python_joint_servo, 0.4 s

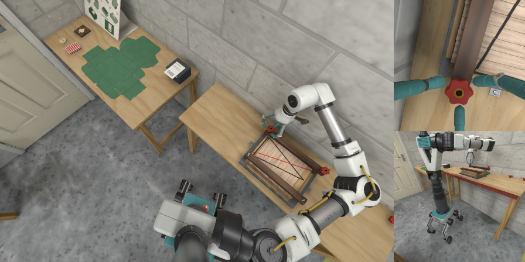R joints 85 49 -70 92 -96 103 80, 560 -221 924, 0 0 -100, -78 63 0, 44, tips 0 -28 199, 24 14 199, -25 15 200. Torso joints 289. Base. Head 20 69. Camera 106 11 1788, 34 13 -93, 34 -94 -1
arm.servo_j([1.489, 0.854, -1.219, 1.611, -1.680, 1.800, 1.405])
arm.gripper.move(0.044)
arm.move_thumb(0.000, -0.028, 0.199)
arm.move_index(0.024, 0.014, 0.199)
arm.move_middle(-0.025, 0.015, 0.200)
torso.move(0.289)
base.move(0.000, 0.000, 0.000)
head.move(0.342, 1.197)

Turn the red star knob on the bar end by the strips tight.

arm.servo_j([1.500, 0.861, -1.235, 1.615, -1.672, 1.785, 0.361])
arm.gripper.move(0.045)
arm.move_thumb(0.000, -0.029, 0.199)
arm.move_index(0.025, 0.015, 0.199)
arm.move_middle(-0.025, 0.014, 0.200)
